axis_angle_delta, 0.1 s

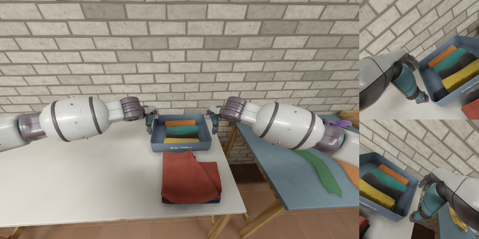R 752 -189 1023, 18 0 -98, 98 6 18, 96, tips 21 0 153, 30 116 155, 6 116 154. L 754 161 1022, 17 -1 -98, -98 8 -17, 96, tips 21 0 153, 30 -116 154, 5 -116 155. Base. Head 0 38. Camera 174 0 1504, 79 0 -61, 0 -100 0

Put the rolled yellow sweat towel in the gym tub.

right position: 0.0 -0.2 0.0; rotation: -0.72 -0.07 -0.69 0.1; gripper: 11.0; thumb: 0.0 -0.7 0.0; index: 0.0 0.6 0.0; middle: 0.0 0.8 0.0
left position: 0.0 0.1 0.0; rotation: 0.32 -0.05 0.95 0.2; gripper: 11.0; thumb: 0.0 0.7 0.0; index: 0.0 -0.7 0.0; middle: 0.0 -0.7 0.0
base: 0.0 0.0 0.0
